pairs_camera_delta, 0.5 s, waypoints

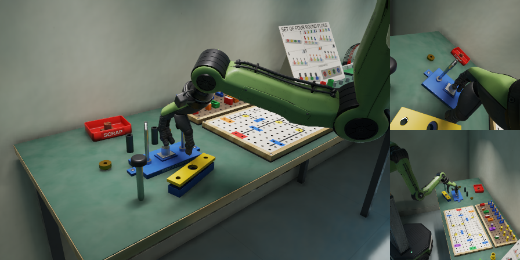R -41 35 745, 6 90 44, -69 -28 66, 56, tips 15 11 124, 23 83 125, 6 81 125, -10 40 66. Base. Camera 1174, 2 -91 -42

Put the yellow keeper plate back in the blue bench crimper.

position x=+40 y=+28 z=-37 rotation rx=+1.1 ry=-8.1 rz=-1.1 grip=-14 thumb thumb_x=+1 thumb_y=+12 thumb_z=-1 index index_x=+0 index_y=-10 index_z=+0 middle middle_x=+0 middle_y=-7 middle_z=+0 ring ring_x=+0 ring_y=+0 ring_z=-1 | base forward=+0 left=+0 turn_left=+0.0
